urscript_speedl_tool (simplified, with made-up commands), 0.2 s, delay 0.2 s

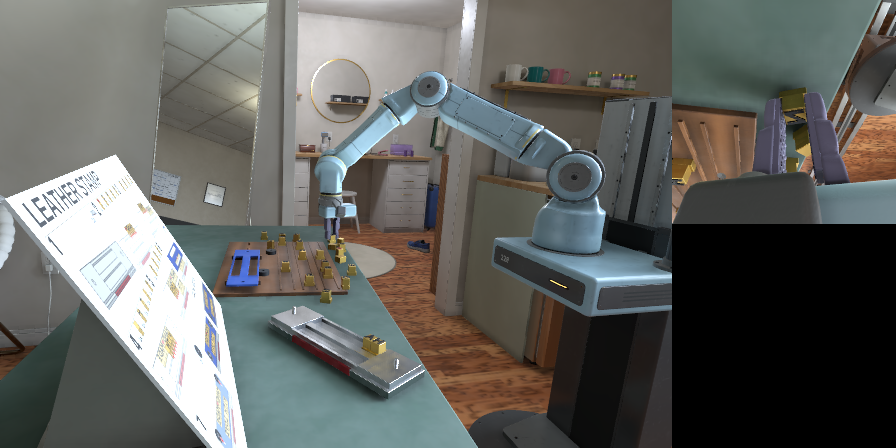R -7 289 1181, 1 100 0, 86 -1 51, 15. Base. Camera 312, 1 21 98, 100 -4 0

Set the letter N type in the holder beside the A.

speedl(in_tool([-0.007, -0.001, -0.087, 0.00, 0.00, 0.00]), a=5)
rq_move(255)
set_base([0.000, 0.000, 0.00])
